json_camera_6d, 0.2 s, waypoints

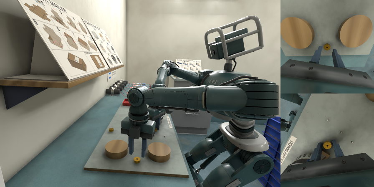R 77 186 765, -4 97 25, -65 17 -74, 35. L -10 210 529, -3 97 24, 95 11 -29, 35. Base. Camera 392, 3 -97 -25
{"right": {"position": [0.077, 0.186, 0.765], "rotation": [0.755, 0.197, -0.625, -0.654, 0.165, -0.738], "gripper": 0.035}, "left": {"position": [-0.010, 0.210, 0.529], "rotation": [0.310, -0.221, 0.925, 0.950, 0.105, -0.293], "gripper": 0.035}, "base": [0.000, 0.000, 0.000]}

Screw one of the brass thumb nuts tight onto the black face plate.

{"right": {"position": [0.077, 0.184, 0.765], "rotation": [0.755, 0.198, -0.625, -0.654, 0.164, -0.739], "gripper": 0.017}, "left": {"position": [-0.010, 0.210, 0.529], "rotation": [0.310, -0.221, 0.925, 0.950, 0.105, -0.293], "gripper": 0.035}, "base": [0.000, 0.000, 0.000]}
